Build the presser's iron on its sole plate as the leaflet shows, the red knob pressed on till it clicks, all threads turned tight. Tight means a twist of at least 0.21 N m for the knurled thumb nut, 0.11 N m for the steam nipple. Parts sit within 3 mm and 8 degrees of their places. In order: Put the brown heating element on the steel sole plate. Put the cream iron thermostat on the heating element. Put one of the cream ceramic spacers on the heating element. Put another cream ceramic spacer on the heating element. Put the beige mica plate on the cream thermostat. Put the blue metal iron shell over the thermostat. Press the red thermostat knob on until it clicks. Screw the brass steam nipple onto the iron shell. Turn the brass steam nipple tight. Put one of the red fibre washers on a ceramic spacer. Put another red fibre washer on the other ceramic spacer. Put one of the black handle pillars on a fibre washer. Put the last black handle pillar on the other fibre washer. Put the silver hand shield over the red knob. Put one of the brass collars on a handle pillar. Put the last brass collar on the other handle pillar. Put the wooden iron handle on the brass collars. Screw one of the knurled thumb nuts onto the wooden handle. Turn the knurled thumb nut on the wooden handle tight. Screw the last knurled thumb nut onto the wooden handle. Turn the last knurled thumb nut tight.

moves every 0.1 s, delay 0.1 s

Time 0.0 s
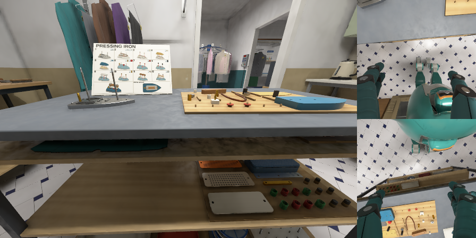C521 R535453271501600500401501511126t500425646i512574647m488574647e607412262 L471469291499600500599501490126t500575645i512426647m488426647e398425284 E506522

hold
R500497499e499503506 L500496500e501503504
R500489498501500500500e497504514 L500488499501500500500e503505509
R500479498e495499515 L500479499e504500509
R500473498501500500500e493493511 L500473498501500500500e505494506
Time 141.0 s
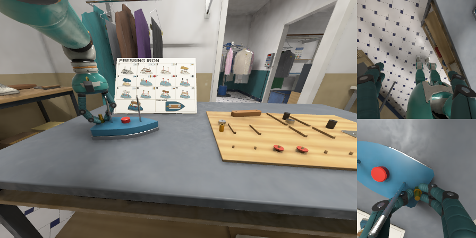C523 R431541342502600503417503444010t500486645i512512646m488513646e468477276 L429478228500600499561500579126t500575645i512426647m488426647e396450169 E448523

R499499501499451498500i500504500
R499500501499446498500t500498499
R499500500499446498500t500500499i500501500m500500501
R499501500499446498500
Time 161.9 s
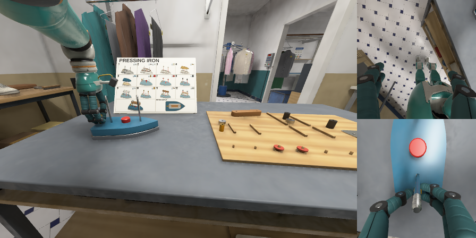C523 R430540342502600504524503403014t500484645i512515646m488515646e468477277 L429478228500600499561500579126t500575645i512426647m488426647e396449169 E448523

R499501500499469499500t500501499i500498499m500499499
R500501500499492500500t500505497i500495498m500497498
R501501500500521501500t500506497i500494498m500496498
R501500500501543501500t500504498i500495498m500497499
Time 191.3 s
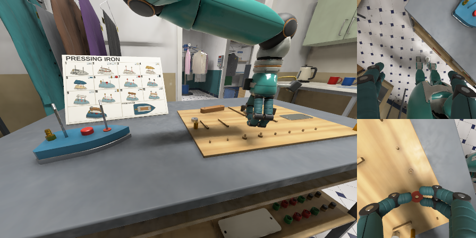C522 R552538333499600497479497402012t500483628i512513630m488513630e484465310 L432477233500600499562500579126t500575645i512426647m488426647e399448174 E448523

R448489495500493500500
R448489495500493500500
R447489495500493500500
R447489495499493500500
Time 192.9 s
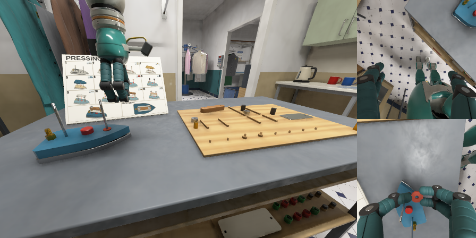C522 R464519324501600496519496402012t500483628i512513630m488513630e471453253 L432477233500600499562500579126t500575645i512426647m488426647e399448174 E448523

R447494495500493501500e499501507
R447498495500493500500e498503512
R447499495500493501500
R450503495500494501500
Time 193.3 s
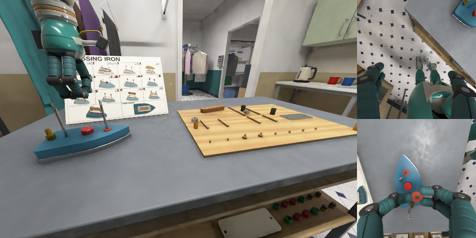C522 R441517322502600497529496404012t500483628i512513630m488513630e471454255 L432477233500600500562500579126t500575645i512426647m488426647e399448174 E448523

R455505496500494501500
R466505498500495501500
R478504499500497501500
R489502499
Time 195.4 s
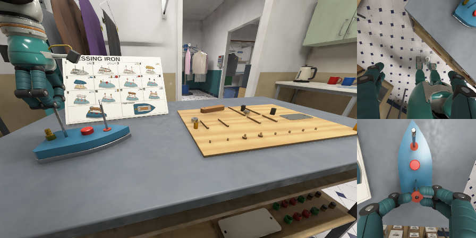C522 R424523323501600497537497407012t500483628i512513630m488513630e470459266 L432477233500600499562500579126t500575645i512426647m488426647e399448174 E448523

hold
hold
R500506500
R500513500
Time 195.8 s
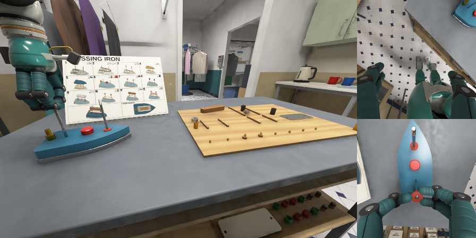C522 R424525323501600497537497407012t500483628i512513630m488513630e470459266 L432477233500600500562500579126t500575645i512426647m488426647e399448174 E448523

R500521500499500500500
R500525500
R500528500
R500527500
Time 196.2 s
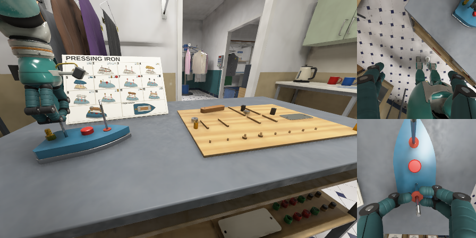C522 R424533323501600496537496407012t500483628i512513630m488513630e469463267 L432477233500600499562500579126t500575645i512426647m488426647e399448174 E448523

R500522500
R499515500t500502500
R500507499t500501500i500499500m500499500
R500502500t500499500i500501500m500501500
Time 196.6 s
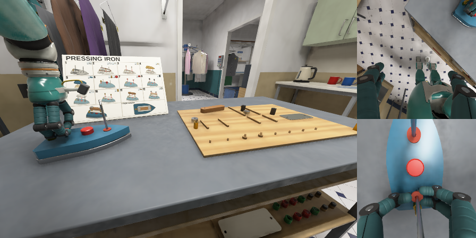C522 R424542323501600496537496407012t500483629i512513630m488513630e469468268 L432477233500600499562500579126t500575645i512426647m488426647e399448174 E448523

Rt500498500i500502500m500502500
Rt500496500i500504500m500504500
Rt500496500i500505500m500505500
Rt500496500i500507500m500507500
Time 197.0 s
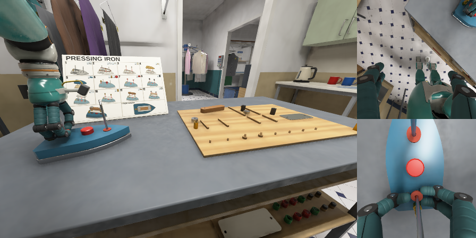C522 R424542323501600496537496407020t500480629i512516631m488517631e469468268 L432477233500600499562500579126t500575645i512426647m488426647e399448174 E448523

hold
hold
hold
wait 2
R500493500
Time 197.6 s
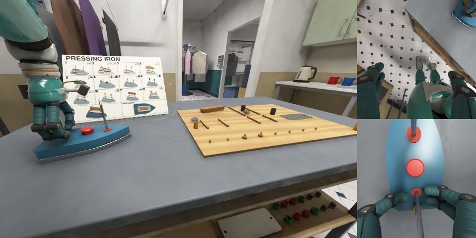C522 R424542323501600496537496407028t500477629i512522631m488522631e469468268 L432477233500600499562500579126t500575645i512426647m488426647e399448174 E448523

R500483500
R500470500e500481497
R500460500
R500455500
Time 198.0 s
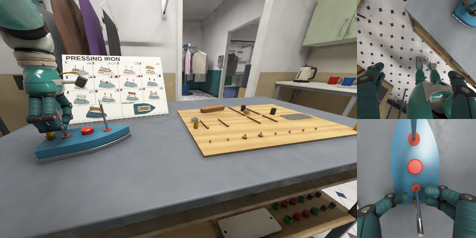C522 R424535323500600496537496407028t500477629i512522631m488522631e469464267 L432477233500600499562500579126t500575645i512426647m488426647e399448174 E448523

R501456500
R501467500
R500478500
R499490500
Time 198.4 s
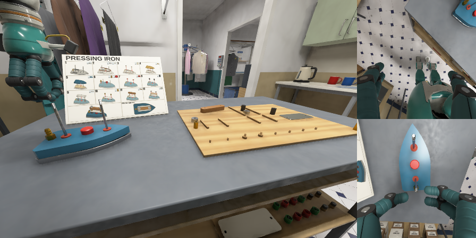C522 R424517323500600496537496407028t500477629i512522631m488522631e470455266 L432477233500600500562500579126t500575645i512426647m488426647e399448174 E448523

hold
R500500500
hold
Rt500500501
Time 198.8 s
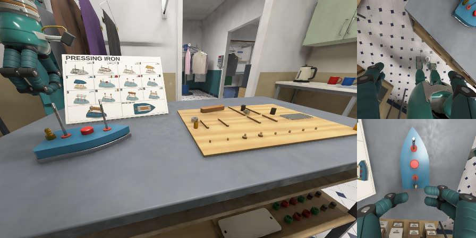C522 R424514323501600496537496407028t500477629i512522631m488522631e470454266 L432477233500600499561500579126t500575645i512426647m488426647e399448174 E448523

Rt500494507i500506506m500506506
Rt500480515i500522515m500522515
Rt500461516i500540516m500540516
Rt500459510i500544509m500544509
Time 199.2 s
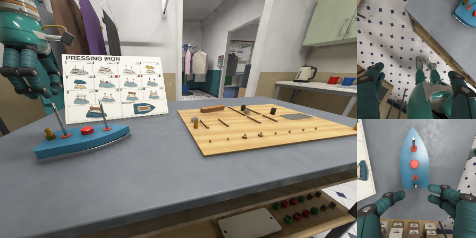C522 R424514323500600496537496407054t500464641i512535642m488535642e470454266 L432477233500600499562500579126t500575645i512426647m488426647e399448174 E448523

hold
Rt500484498i500515498m500515498
Rm500504499
hold
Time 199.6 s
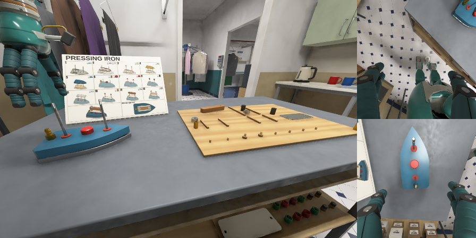C522 R424514323500600496537496407126t500426646i512573647m488573647e470454266 L432477233500600499562500579126t500575645i512426647m488426647e399448174 E448523

R502500500t500504500i500496500m500496500
R509500503500501500500t500512500i500488500m500489500
R517499506500502500500i500488500m500489500
R530497510501503500500t500509499i500489499m500490499
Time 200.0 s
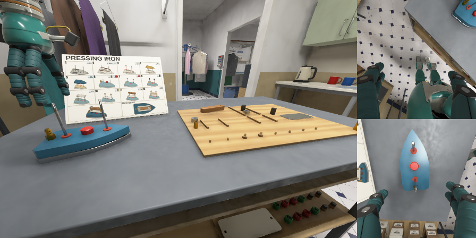C522 R427514323500600496536496407114t500434646i512565647m488566647e470454266 L432477233500600499562500579126t500575645i512426647m488426647e399448174 E448523

R542496514501504500500t500507499i500489499m500490499
R550497516500505500500t500506500i500488500m500489500
R553499517500506499500t500506500i500487500m500488500e502492498
R553501518500505499500t500506500i500487500m500488500
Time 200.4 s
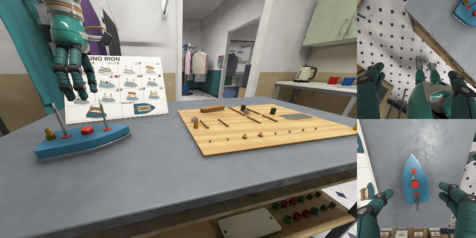C522 R448513330500600496529497404090t500443646i512549646m488551647e471451261 L432477233500600499561500579126t500575645i512426647m488426647e399448174 E448523

R553502518500505499500t500507500i500488500m500488500
R553506517500506499500t500508500i500488500m500488500
R553507517501506499500t500509500i500488500m500488500
R553508517501505499500t500509500i500488500m500488500
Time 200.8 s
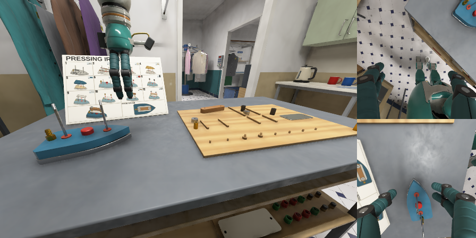C522 R471515338500600497521497402066t500453646i512535646m488537647e471450265 L432477233500600499562500579126t500575645i512426647m488426647e399449174 E448523

R553507518500505500500t500509500i500488500m500488500e502495523
R552507518500506500500t500510500i500495500m500489500e504493528
R552508517500506499500t500512500i500495500m500495500
R553507517501505499500t500512500i500497500m500496500
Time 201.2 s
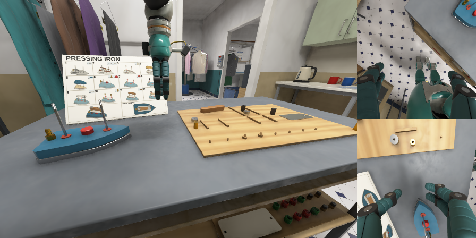C522 R491518345499600497514497401045t500463646i512525646m488525647e472448274 L432477233500600500561500579126t500575645i512426647m488426647e399448174 E448523

R553507518501505499500t500512500i500497500
R552508517500506499500t500502499i500497499m500496499
R553508518501506499500t500503500i500499500m500499500
R553507518501506500500t500503499i500499500m500498500
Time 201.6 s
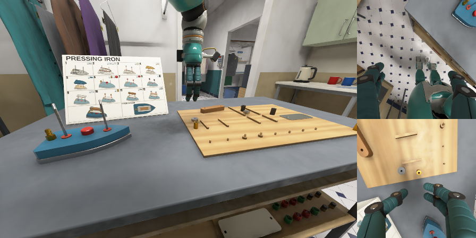C522 R515521352500600497505497400032t500473645i512522646m488522646e476448289 L432477233500600500562500579126t500575645i512426647m488426647e399448174 E448523

R553507517500505500500t500507499i500497500m500497500e521499543
R553507517500505499500t500501500i500500501m500499500e524500542
R552508517501505499500t500503499i500497499m500498499
R553507517501506500500t500499500i500501500m500502500
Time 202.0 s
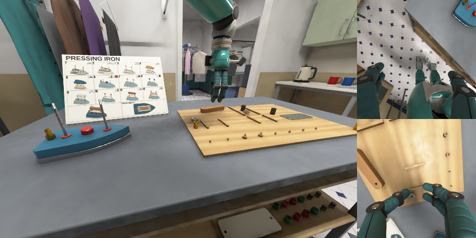C522 R538524360500600498497498400026t500477645i512521647m488520646e485448308 L432477233500600500561500579126t500575645i512426647m488426647e399448174 E448523

R553507517501506500500i500501500
R553507518501506500500t500499501
R552508518501505499500
R553508517501505499500
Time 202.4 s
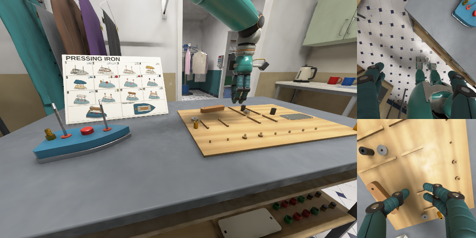C522 R561528367499600499489499401027t500477645i512521646m488521646e499451325 L432477233500600500562500579126t500575645i512426647m488426647e399448174 E448523

R553507517501506500500
R553507517501506500500
R552508517500505500500
R552508517500505499500
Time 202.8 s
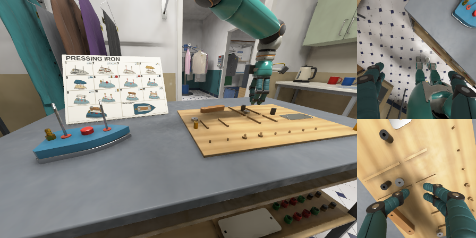C522 R584531375500600499480499402027t500477645i512521646m488521646e518456338 L432477233500600500562500579126t500575645i512426647m488426647e399448174 E448523

R552507517501506499500
R550507516502506500500
R546506514501505500500
R535504511501503499500
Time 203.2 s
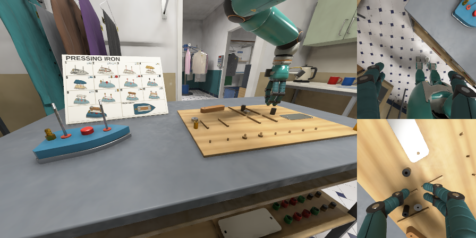C522 R606534382500600499472499404027t500477645i512521646m488521646e540461345 L432477233500600500562500579126t500575645i512426647m488426647e399448174 E448523

R523503508501502499500
R511502504
hold
hold
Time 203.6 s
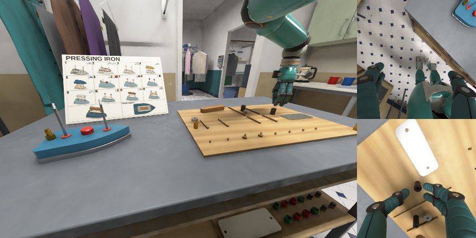C522 R615535385500600500470500405027t500477645i512521646m488521646e552464345 L432477233500600500561500579126t500575645i512426647m488426647e399448174 E448523

hold
R499505500
R497511500
R497516501
